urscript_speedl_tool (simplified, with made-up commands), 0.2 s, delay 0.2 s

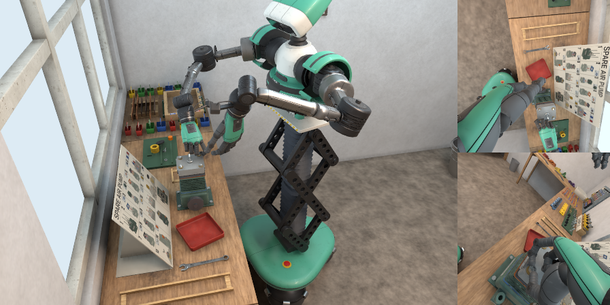R -156 861 1264, 0 100 1, 34 1 -94, 0, tips 16 34 106, 27 55 107, 7 44 68, -10 40 61, -21 40 55. L -77 606 1010, -64 41 65, -24 -91 34, 10, tips 69 -88 87, 29 -109 120, 5 -116 127, -18 -110 121, -41 -93 104. Base. Camera 1057, -2 56 83, 100 4 0

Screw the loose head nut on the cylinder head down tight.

right: speedl(in_tool([-0.003, -0.005, -0.001, 0.02, -0.02, 1.40]), a=5)
right: rq_move(255)
right: set_thumb([0.006, 0.003, -0.003])
right: set_index([0.000, 0.000, 0.000])
right: set_middle([0.000, 0.000, -0.009])
right: set_ring([0.000, 0.004, -0.008])
right: set_little([-0.001, 0.004, -0.005])
left: speedl(in_tool([0.000, 0.000, 0.000, 0.00, 0.00, 0.00]), a=5)
left: rq_move(229)
left: set_thumb([0.000, 0.000, 0.000])
left: set_index([0.000, 0.000, 0.000])
left: set_middle([0.000, 0.000, 0.000])
left: set_ring([0.000, 0.000, 0.000])
left: set_little([0.000, 0.000, 0.000])
set_base([0.000, 0.000, 0.00])
